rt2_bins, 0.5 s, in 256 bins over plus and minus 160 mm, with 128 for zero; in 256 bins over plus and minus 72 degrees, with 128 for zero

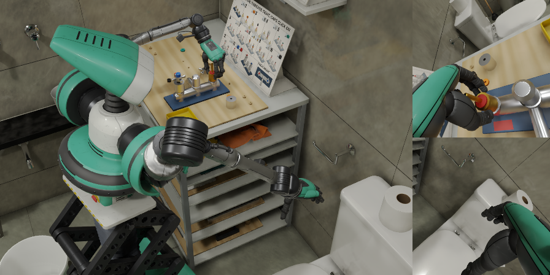R 362 -468 933, 0 0 -100, 100 0 0, 96, tips 15 -12 123, 21 106 124, 4 106 125, -13 107 122, -28 104 102. L 619 236 932, 0 0 -100, -8 100 0, 32, tips 15 -23 125, 23 -70 126, 6 -70 126, -10 -41 61, -21 -39 56. Base. Camera -406 -1041 2045, 45 59 -67, 77 -63 -4

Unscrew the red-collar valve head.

0 128 128 128 128 128 128 0 128 128 128 128 128 128 128 128 128 128 128 128 128 128 128 128 128 129 127 128 122 172 128 127 127 128 128 127 128 128 128 128 128 130 128 128 129 128 128 128
